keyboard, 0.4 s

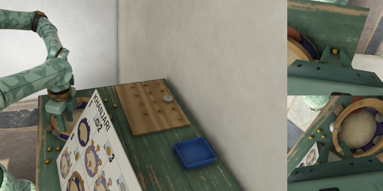R -228 586 572, 0 100 1, 22 0 98, 40. L -299 663 797, 0 100 -1, -19 1 98, 31. Base. Camera 676, 4 62 79, 100 -6 0

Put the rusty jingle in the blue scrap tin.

R> f10 L> r25
